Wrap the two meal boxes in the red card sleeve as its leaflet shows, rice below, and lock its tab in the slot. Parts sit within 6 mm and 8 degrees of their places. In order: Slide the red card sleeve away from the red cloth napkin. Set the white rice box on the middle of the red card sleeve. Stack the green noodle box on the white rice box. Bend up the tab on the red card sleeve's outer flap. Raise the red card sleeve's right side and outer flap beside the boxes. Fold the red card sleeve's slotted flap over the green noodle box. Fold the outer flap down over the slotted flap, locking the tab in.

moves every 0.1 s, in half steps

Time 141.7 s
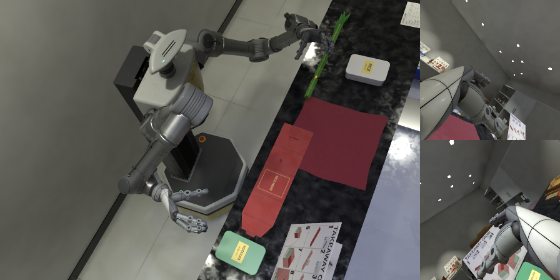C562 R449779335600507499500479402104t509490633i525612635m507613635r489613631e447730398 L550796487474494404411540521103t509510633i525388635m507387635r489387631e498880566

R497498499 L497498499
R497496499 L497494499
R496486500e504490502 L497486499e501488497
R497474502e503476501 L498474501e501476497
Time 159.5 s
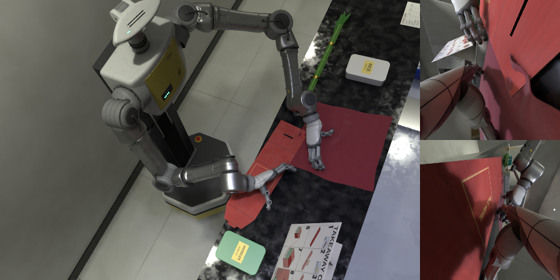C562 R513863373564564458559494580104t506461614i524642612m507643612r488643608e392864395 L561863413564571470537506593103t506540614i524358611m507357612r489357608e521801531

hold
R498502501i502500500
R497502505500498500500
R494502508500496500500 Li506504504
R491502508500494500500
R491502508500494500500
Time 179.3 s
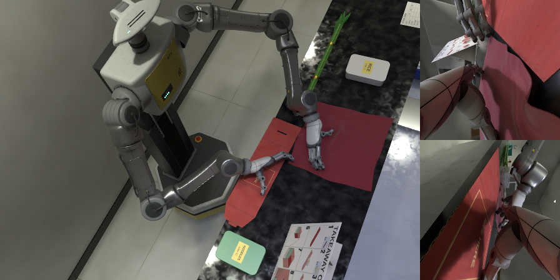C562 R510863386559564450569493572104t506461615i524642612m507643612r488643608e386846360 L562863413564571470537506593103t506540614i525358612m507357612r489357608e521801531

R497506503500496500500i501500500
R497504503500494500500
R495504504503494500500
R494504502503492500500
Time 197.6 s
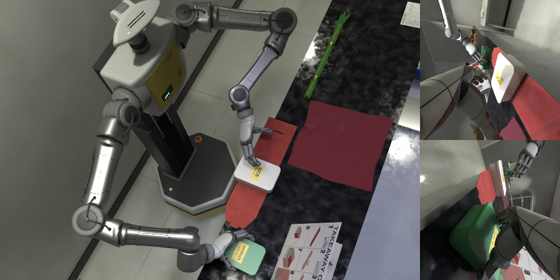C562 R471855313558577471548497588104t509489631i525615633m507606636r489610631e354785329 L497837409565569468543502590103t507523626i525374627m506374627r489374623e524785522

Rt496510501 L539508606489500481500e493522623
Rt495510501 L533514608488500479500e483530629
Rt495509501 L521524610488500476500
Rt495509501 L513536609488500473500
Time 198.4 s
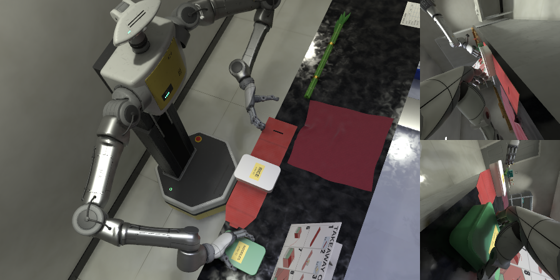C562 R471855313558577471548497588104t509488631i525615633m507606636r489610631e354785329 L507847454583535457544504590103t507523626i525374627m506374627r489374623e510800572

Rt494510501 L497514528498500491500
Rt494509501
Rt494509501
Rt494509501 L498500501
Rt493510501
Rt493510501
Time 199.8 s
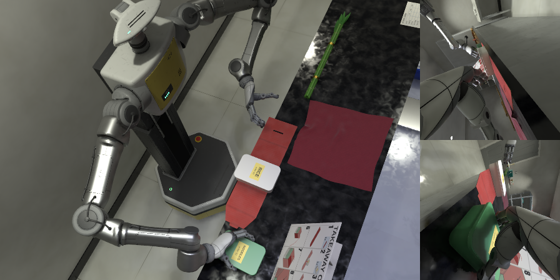C562 R471855313558577472548497588104t509488630i525615633m507606636r489609632e354785329 L507849457585531457544503590103t507522627i525374626m506374627r489374623e507801575

Rt492509500 Lt512424507i502481488m499478495r497486494
Rt492510500 Lt518397484i503477483m499470489r495480490
Rt492510500 Lt518408466i503484486m498475487r493476485
Rt492509501r501494501 Lt512444468i502490489r495484488
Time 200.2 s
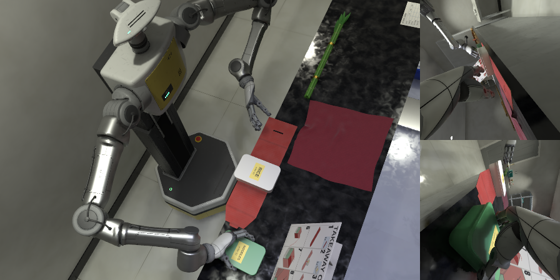C562 R471855313558577472548496588104t509488630i525615633m507605636r489609632e354785329 L507849457585531457544503590058t524421623i528350610m505343617r484352613e507801575

Rt492509501 Lt504482486r497494494
Rt492509501 Lt501497497i501501501m500502502r500501500
Rt492510501i500492502 Lt500502500i501512512m500538522r501522516
Rt492510500 Lt499507498i502520518m501596511r504572521
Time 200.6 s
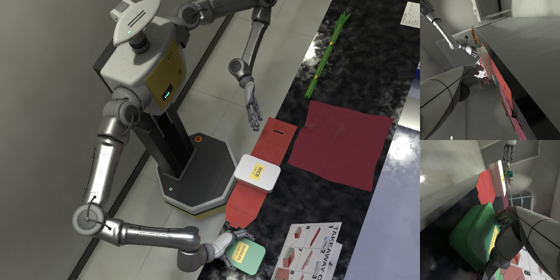C562 R471855313558577472548497588104t509487630i525614633m507605636r489609632e354785329 L507849457585531457544503590037t529401607i529349609m504346620r482351611e507801575

Rt492510500 Lt499510497i502531522m501612464r507607484
Rt492510500 Lt498512496m501576435r507587444
Rt492509501 Lt499508498r504541437
Rt492509501 Lt499505500i500505502
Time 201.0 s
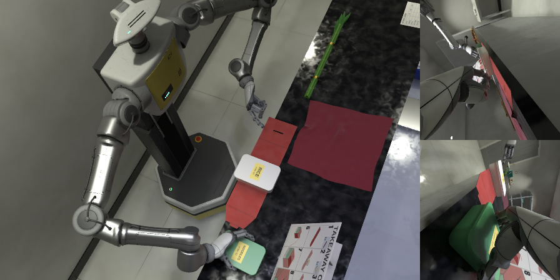C562 R471855313558577472548497588104t509488630i525613633m507605636r489609632e354785329 L507849457585531457544503590000t528412602i531379630m505457575r489460575e507801575

Rt492509501 Lt500502500m500500494
R497498500t492510501i501494502 Lr500500497
R497478500t492510501
R498450501t492510500e496468498 Lt500501500
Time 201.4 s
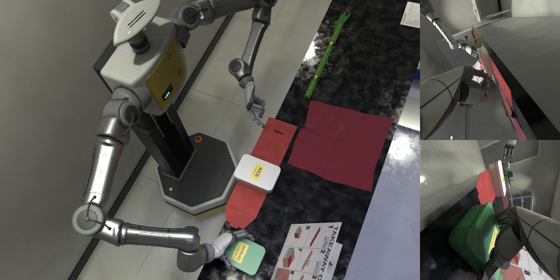C562 R471854313557577472548497588104t509487630i526614633m507605636r489609632e354784329 L507849457585531457544503590000t527414602i531381631m505456570r489460564e507801575

R501416507t492510500r500494501e497446497
R501392517t492509500i499493502
R508402548t492509501
R517430580t492509501
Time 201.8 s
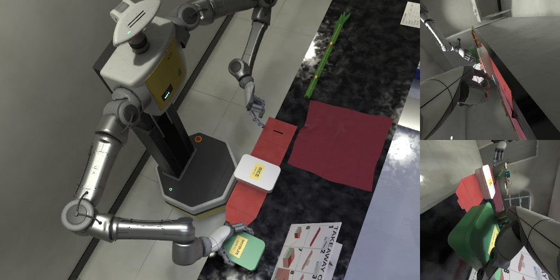C562 R472835317558576471548497588104t509487630i526613633m507605636r489609632e351771329 L507849457585531457544503590000t527415602i531381631m505456570r489460564e507801575

R524466600500500500500t492510501i499494502
R527488610t492510501
R528498615t492510501
R526500616t492510500m500488500r501494501
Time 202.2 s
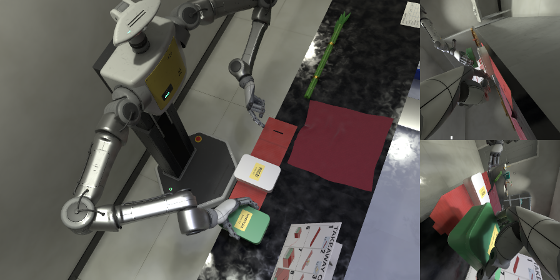C562 R477831337557577471548498587104t509487630i526614633m507605636r489609632e354769329 L507849457585531457544503590000t527415602i531381631m505456570r489460564e507801575

R525500620t492510500
R525500620t492510500
R525500617t492509501 L498498504
R528500615t492509501
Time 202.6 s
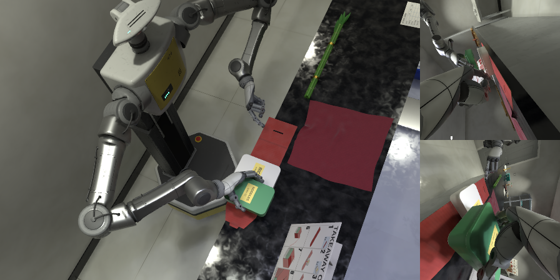C562 R483832365557577471548497587104t509487630i526614633m507605636r490609632e362784328 L507849457585531457544503590000t527415602i531381631m505456570r489460564e507801575

R527502613t492510501
R525506612t492510501
R519518588502500499500t492510501
R511532556t492510501
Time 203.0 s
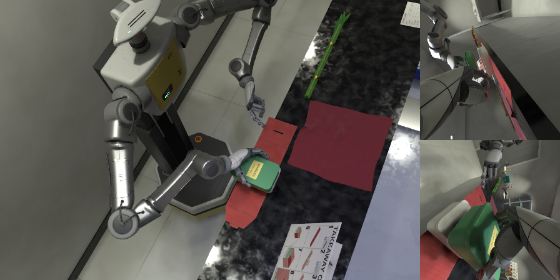C562 R489835387557577471549497587104t508487630i526614633m507605636r490609632e377804332 L507849457585531457544503590000t527415602i531381631m505456570r489460564e507801575

R500530528t493510501
R496518508t493510500
R496506501t493510500
Rt493510500
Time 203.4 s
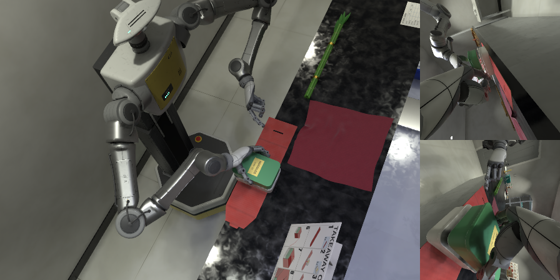C562 R490840390557577471549497587104t509487630i526614633m507605636r490609632e378810334 L507849457585531457544503590000t527415602i531381631m505456570r489460564e507801575

Rt493510501
Rt493509501
Rt493509501i499494502
Rt493510501
Rt493510501
R496498498t493510501
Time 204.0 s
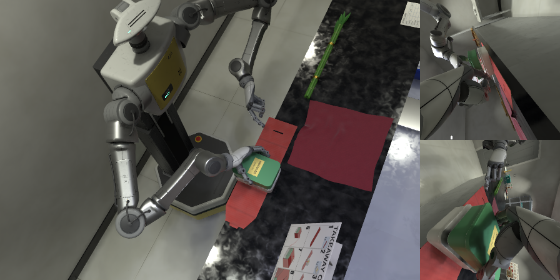C562 R490840390557577471549496587104t509487630i526614633m507605636r490609632e378810334 L507849457585531457544503590000t527415602i531381631m505456570r489460564e507801575

Rt493510501
Rt493510501
Rt493510501
Rt493510501
R498498504t493510501
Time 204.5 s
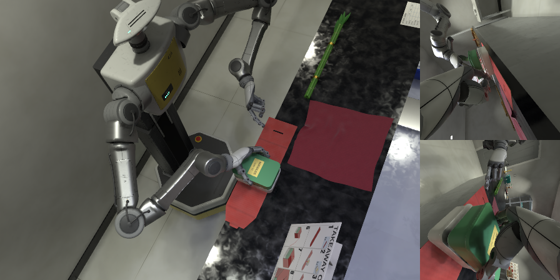C562 R490840390557577471549496587104t508487631i526614633m507605636r490609632e378810334 L507849457585531457544503590000t527415602i531381631m505456570r489460564e507801575

R498500507501498504500t493510501
R498502507502496506500t493510501
R499504506501498504500t493510501
R498506504t494510501
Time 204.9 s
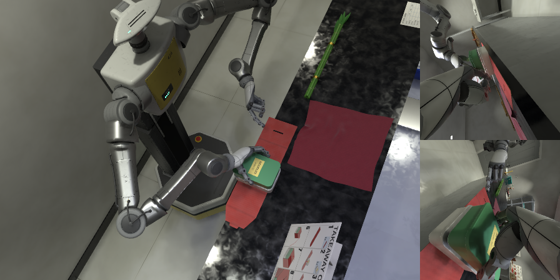C562 R490842391555579473547497588104t508487631i526614633m507605636r490609632e380809333 L507849457585531457544503590000t527415602i531381631m505456570r489460564e507801575

R497504503t494510501
R496500501t494510501
Rt494510501
Rt494510501i499494502
Rt494510501
Rt494510501
R498498501t496506500i500496501m499493500r500496501
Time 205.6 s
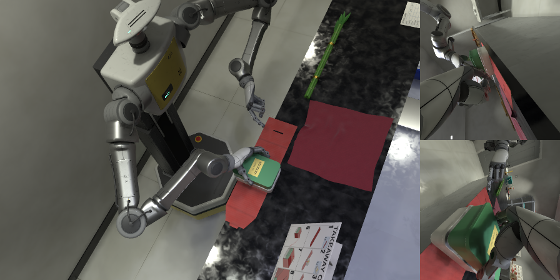C562 R490843391555579473547497588104t508487631i525615633m507605636r490609632e379810334 L507849457585531457544503590000t527415602i531381631m505456570r489460564e507801575

Rt499501500i500499500m500499500r500499500
R497498503t500499500i500500499m500501500r500501500
Rt500499500i500501500
Rt500499499i500501499r500501500
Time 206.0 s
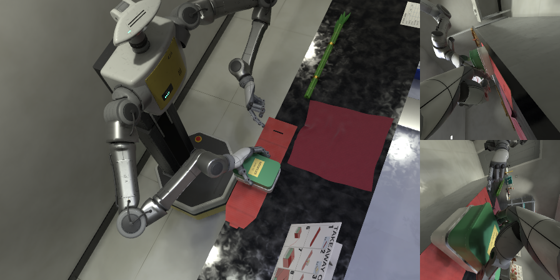C562 R490843391555579473547497588104t508485630i526615632m508607636r489610632e379810334 L507849457585531457544503590000t527415602i531381631m505456570r489460564e507801575

Ri500502499m500501500r500501500
Rt500496498i500504497m500504500r500504499
Rt499492497i500509495m499512496r500510495
Rt499491497i499509495m499517492r500511494
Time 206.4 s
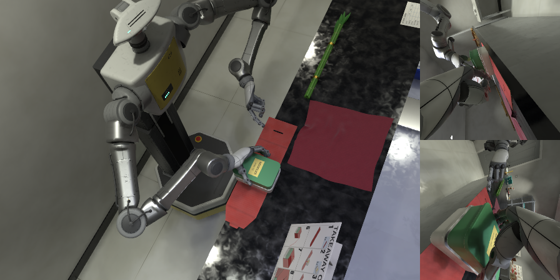C562 R490843391555579473547497588104t507479627i526622628m507615634r489617629e379810334 L507849457585531457544503590000t527415602i531381631m505456570r489460564e507801575

Ri499506497m499514492
Rt500498499i499501499r499507496
Rt500501500
R498494501
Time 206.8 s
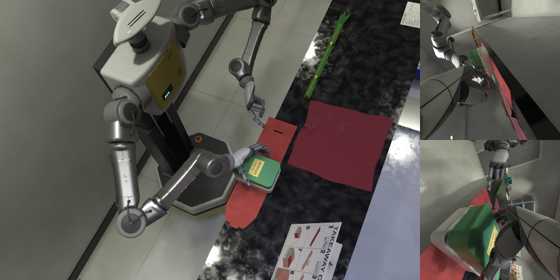C562 R490843391555579473547497588104t507476626i525625627m507626628r489626624e379810334 L507849457585531457544503590000t527415602i531381631m505456570r489460564e507801575

R498484501r500501499
R498470501i500501500
R497456500
R497450500
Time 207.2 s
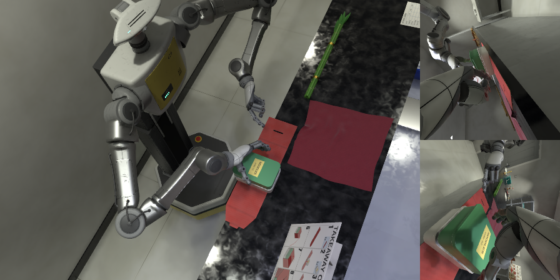C562 R490835390555579473547497588104t507477626i525626626m506626628r489626623e380806332 L507849457585531457544503590000t527415602i531381631m505456570r489460564e507801575

R497452503
R497464503
R498482501
hold
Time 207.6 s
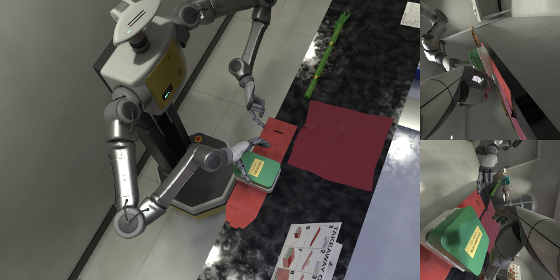C562 R490830391555579473547497588104t507477626i525626626m506626628r489626623e382801331 L507849457585531457544503590000t527415602i531381631m505456570r489460564e507801575

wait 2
Rt501509504i501503498m500501500
Rt505538511i502511494m500510499r499505499
Rt512576507i503519487m499521495r497513495
Rt518603484i503518487m498530488r494524488
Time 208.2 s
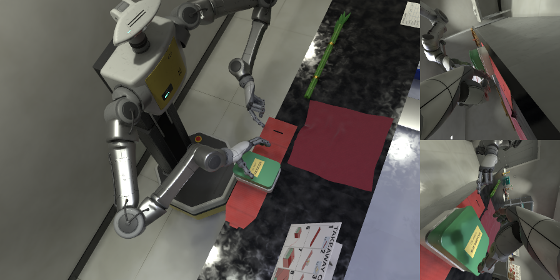C562 R490830391555579473547497588104t512511637i527637620m506637626r488632622e382801331 L507849457585531457544503590000t527415602i531381631m505456570r489460564e507801575

Rt518591466i502518484m498526486r494522486
Rt512556468
Rt504518486i501506494r498507493
Rt501504496i501498502m500498502
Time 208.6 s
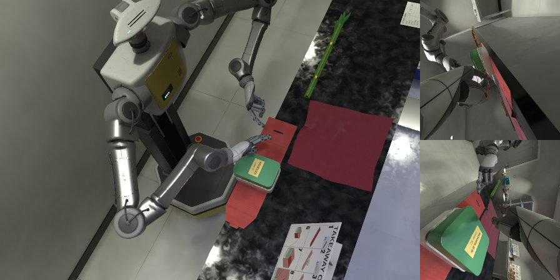C562 R490830391555579473547497588042t529599606i529654605m504662613r482654608e382801331 L507849457585531457544503590000t527415602i531381631m505456570r489460564e507801575

Rt500497500i501487513m500464521r500482514
Rt499494499i502480518m501405513r504429524
Rt499489497i502470521m501387466r507391490
Rt499490497m501422436r507408444
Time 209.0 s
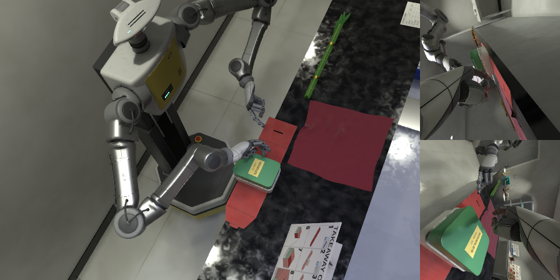C562 R490830391555579473547497588000t528594605i531634623m505570626r486585629e382801331 L507849457585531457544503590000t527415602i531381631m505456570r489460564e507801575

Rt499492498r504455439
Rt499495499i500494502
hold
R497498500r500501494
